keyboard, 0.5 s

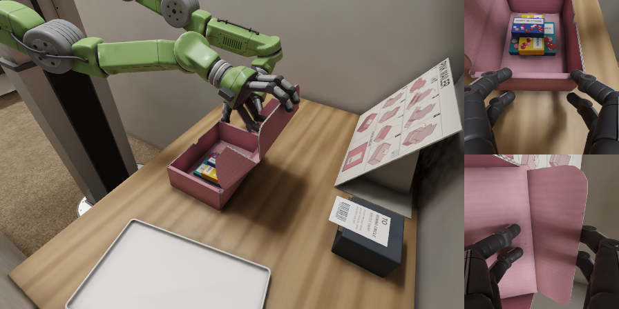R 114 289 436, 81 33 -49, 28 -94 -18, 59, tips 18 -35 146, 18 40 147, -18 40 147, -18 -35 146. L 32 443 621, -37 68 -63, -86 1 51, 76, tips 18 45 146, 18 -47 146, -18 -46 147, -18 46 147. Base. Camera 1318, 2 68 73, 100 -3 0

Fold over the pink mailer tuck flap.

R> a19 f28 w12 k5 l8 x9 thumb 0 -1 0 index 0 -2 0 middle 0 -3 0 ring 0 -1 1 L> z5 index 0 0 -1
